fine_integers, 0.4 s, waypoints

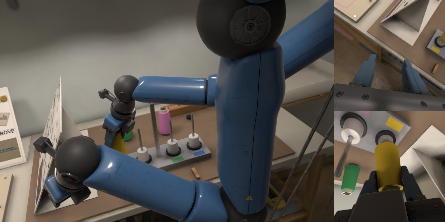R 571 270 149, 40 18 -90, -42 91 0, 47. L 356 472 212, 61 12 -79, 19 -98 0, 52. Base. Camera -207 502 694, 75 -42 -51, -54 -84 -10
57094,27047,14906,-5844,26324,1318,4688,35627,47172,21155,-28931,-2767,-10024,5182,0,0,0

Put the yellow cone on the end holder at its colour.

57062,27066,12053,-5814,26321,1437,5988,35600,47155,21169,-28931,-2764,-10029,5182,-14,17,1
